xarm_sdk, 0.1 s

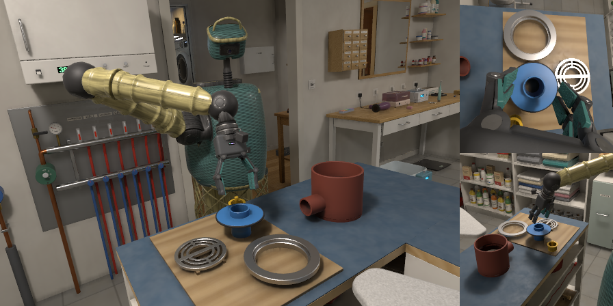R 717 -220 147, 39 -3 -92, -8 -100 -1, 78. Camera 1431 -458 465, -92 29 -28, 32 94 -8
arm.set_servo_cartesian([716.9, -219.5, 147.1, -179.7, -23.3, -4.9])
arm.set_gripper_position(588)

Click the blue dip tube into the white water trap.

arm.set_servo_cartesian([717.0, -219.6, 144.1, -179.9, -23.3, -4.8])
